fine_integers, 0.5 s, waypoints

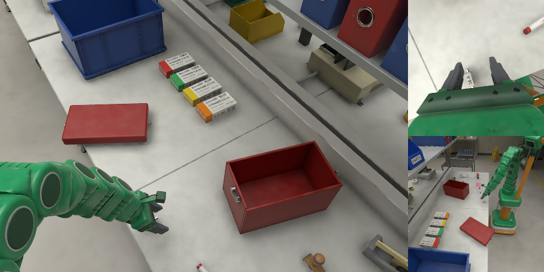R 415 249 70, 47 -12 -88, -24 -97 0, 60. Camera 275 -160 992, 36 51 -78, 84 -55 2
41462,24875,7024,29616,-3668,7572,6002

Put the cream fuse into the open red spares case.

37797,28476,6781,30453,-1532,6529,6001
